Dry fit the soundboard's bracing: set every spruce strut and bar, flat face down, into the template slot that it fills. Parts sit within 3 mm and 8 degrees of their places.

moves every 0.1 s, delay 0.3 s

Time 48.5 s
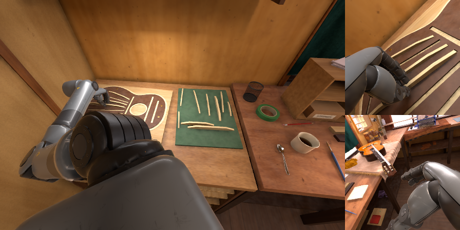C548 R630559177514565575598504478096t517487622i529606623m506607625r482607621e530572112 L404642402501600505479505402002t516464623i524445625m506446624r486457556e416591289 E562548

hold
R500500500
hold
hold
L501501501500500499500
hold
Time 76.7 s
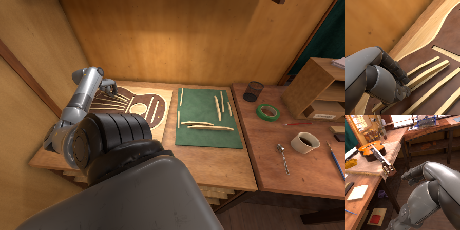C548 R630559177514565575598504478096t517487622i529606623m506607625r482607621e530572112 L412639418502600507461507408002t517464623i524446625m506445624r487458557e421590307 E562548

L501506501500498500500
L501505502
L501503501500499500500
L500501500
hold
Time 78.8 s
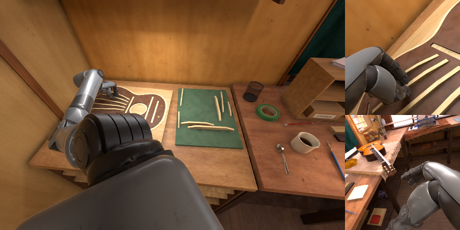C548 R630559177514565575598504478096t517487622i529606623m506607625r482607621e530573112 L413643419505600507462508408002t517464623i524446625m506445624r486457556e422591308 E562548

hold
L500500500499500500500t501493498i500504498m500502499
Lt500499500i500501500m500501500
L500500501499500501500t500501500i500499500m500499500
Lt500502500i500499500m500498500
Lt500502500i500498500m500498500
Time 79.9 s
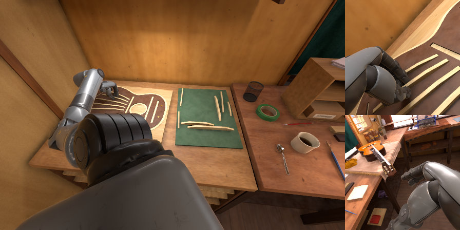C548 R630559177514565575598504478096t517487622i529606623m506607625r482607621e530573112 L413643419505600505462507408007t517466623i524442625m506442625r486457556e422591309 E562548

L500490500i500501499r500500504
L505483498500501500500t500499500r500500503
L513480494500503500500t500496501
L526483489500506500500t500496500
L540490484500510500500
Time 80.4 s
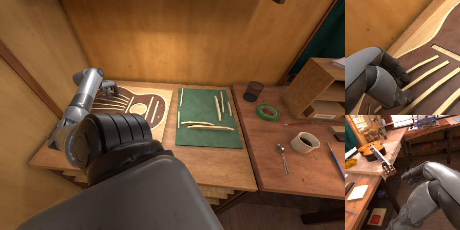C548 R630559177514565575598504478096t517487622i529606623m506607625r482607621e530573112 L413641419505600505462507408019t517473623i525437625m506438625r487460564e422590309 E562548

L551496480500515499500
L557499477500519499500e498505484
L560501475499522500500
L561501474499524500500
L561501475499525499500
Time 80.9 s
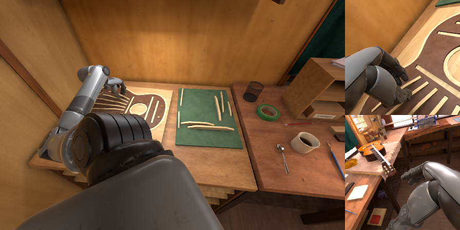C548 R630559177514565575598504478096t517487622i529606623m506607625r482607621e530572112 L429633412505600505449507415015t517469623i525438624m506438625r487460566e420592301 E562548

L561501475500526499500
L562501475500526499500
L561501475499526499500
L561500475499525499500
L561500474500524500500
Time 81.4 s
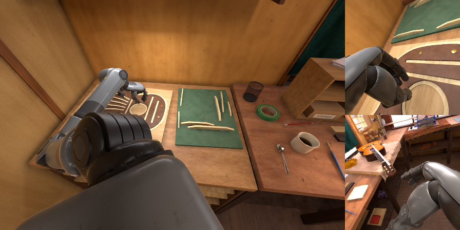C548 R630559177514565575598504478096t517487622i529606623m506607625r482607621e530573112 L458634399506600503420507441015t517469623i525438624m506438625r487460567e420594297 E562548

L558501476500521500500
L553502478500518499500
L546504481500514499500
L538508484500511499500
R500500500 L526512489499507499500
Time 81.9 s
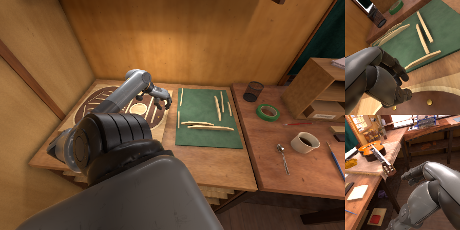C548 R630559177514565575598504478096t517487622i529606623m506607625r482607621e530573112 L490634384506600501402507483015t517469623i525438624m506438625r487460567e424595304 E562548

L515514493500504499500
L507511497500502500500
hold
hold
L499501500
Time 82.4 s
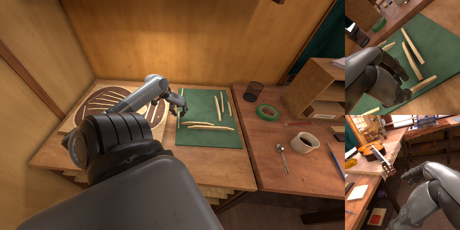C548 R630559177514565575598504478096t517487622i529606623m506607625r482607621e530573112 L510638376507600500400507504015t517469623i525438624m506438625r487460567e429598309 E562548

L499505500
L500510500500500499500
L501513500
L500513500
L500508500
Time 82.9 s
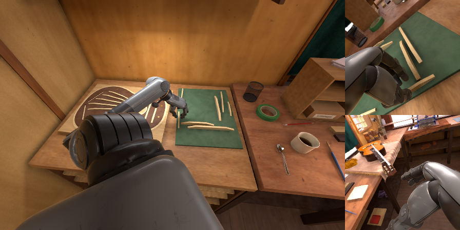C548 R630559177514565575598504478096t517487622i529606623m506607625r482607621e530573112 L511641375507600500400507505015t517469623i525438624m506438625r487460567e429598309 E562548

hold
hold
hold
hold
hold
L499500500
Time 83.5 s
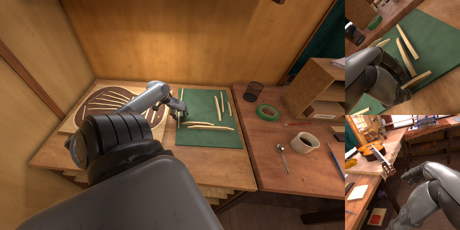C548 R630559177514565575598504478096t517487622i529606623m506607625r482607621e530573112 L511646375508600500400508505015t517469623i525438624m506438625r487460567e430600308 E562548

L498500500
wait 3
Lt500496500i500504500m500506499
L501500500
Li500504500m500505500
Lt500496500i500504500m500504500
Li500504500m500504500
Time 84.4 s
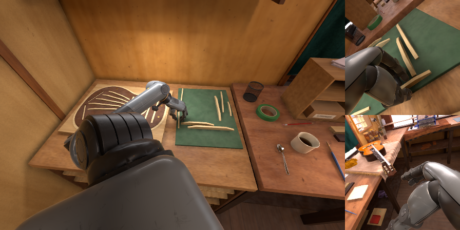C548 R630559177514565575598504478096t517487622i529606623m506607625r482607621e530573112 L511646375508600500400508505013t517469623i525438624m506439625r487460567e430600308 E562548

Lt499500500i500504500m500501500
L500501500t500498500i500501500
Lt500493498i500502499m500503498r500500499
Lt501487496i500504498m500505497r500500497
Lt501486495i500505498m500506497
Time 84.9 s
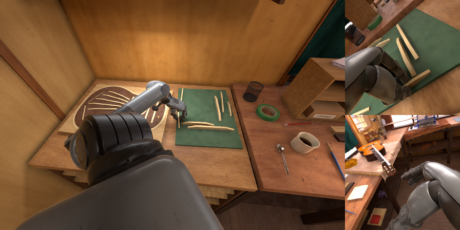C548 R630559177514565575598504478096t517487622i529606623m506607625r482607621e530573112 L511646375508600500400508505004t517465624i524444625m506445625r487460567e430600308 E562548

Li500506498m500507498r500500497
L501500500t502488496r500500497
Lm500507497r500500497
Lr500500497
L500500500
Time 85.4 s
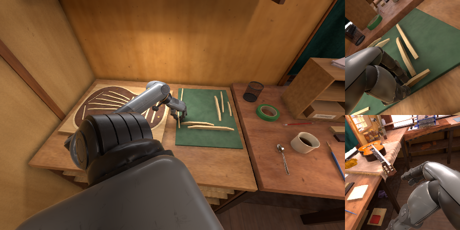C548 R630559177514565575598504478096t517487622i529606623m506607625r482607621e530573112 L511646375508600500400508505002t517463623i524444624m506445624r487460564e430600308 E562548

Lm500506497r500499497
hold
hold
L500497500r500499499
L500491500
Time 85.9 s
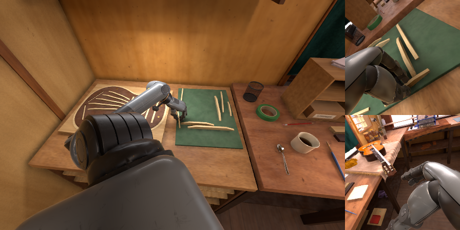C548 R630559177514565575598504478096t517487622i529606623m506607625r482607621e530573112 L511646375508600500400508505002t517463623i524444625m506446624r487459559e430600308 E562548

L498483501500499500500
L495476502500497500500
L484474506500492500500
L469477511500487500500
L456484515500481501500
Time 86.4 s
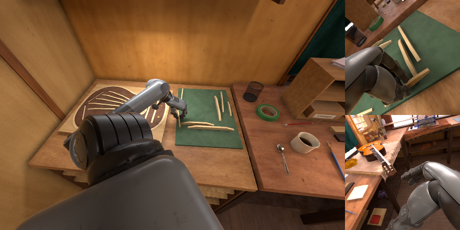C548 R630559177514565575598504478096t517487622i529606623m506607625r482607621e530573112 L511642375508600500400508504002t517463623i524444625m506446624r487458557e429599308 E562548

L446492519501475501500
L443497520501472501500
L444499519501471501500
L448500518501471501500
L452500518501470501500
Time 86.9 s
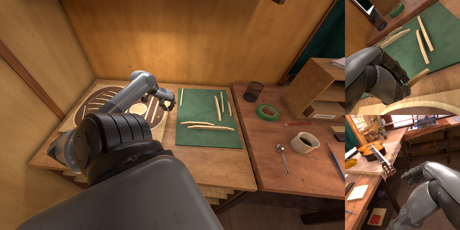C548 R630559177514565575598504478096t517487622i529606623m506607625r482607621e530573112 L493632382507600502403507476002t517463623i524444625m506446624r487458557e423596300 E562548

L455500517501470501500
L456500516501471501500
L456500516500471501500
L457499516500471501500
L458500516501470501500
